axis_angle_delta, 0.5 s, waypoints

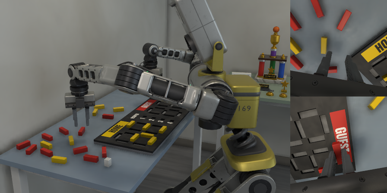R 267 -383 92, 1 1 -100, 93 -37 0, 15. L 538 -1 82, 0 0 -100, -98 -19 0, 33. Base. Camera 277 1219 592, 1 -95 -31, -100 -1 0

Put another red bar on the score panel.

right position: -4.4 -3.3 -3.0; rotation: -0.11 0.28 -0.95 1.7; gripper: 0.0
left position: 4.4 0.8 -1.8; rotation: 0.03 -0.04 1.00 7.4
base: 0.0 0.0 0.0
